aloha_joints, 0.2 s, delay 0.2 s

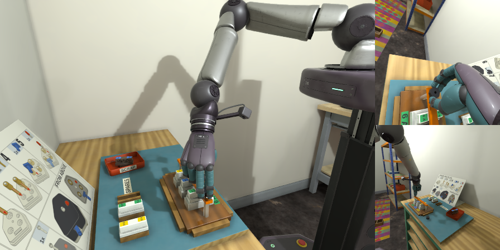R joints 36 80 51 101 -53 17 -42, 489 145 873, -3 0 -100, 28 96 -1, 18, tips 15 30 124, 24 63 125, 6 62 125, -10 43 56, -22 42 51. Torso joints 826. Camera 566 554 1180, -8 -94 -33, -100 8 -1
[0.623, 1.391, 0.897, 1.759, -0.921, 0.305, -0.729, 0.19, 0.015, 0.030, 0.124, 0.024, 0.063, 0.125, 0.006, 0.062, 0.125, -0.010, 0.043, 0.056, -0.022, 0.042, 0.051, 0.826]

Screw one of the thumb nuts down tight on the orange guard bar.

[0.206, 1.096, 0.398, 1.912, -0.551, -0.266, -0.321, 0.03, 0.017, 0.042, 0.121, 0.023, 0.056, 0.123, 0.006, 0.060, 0.124, -0.010, 0.044, 0.055, -0.021, 0.042, 0.051, 0.827]
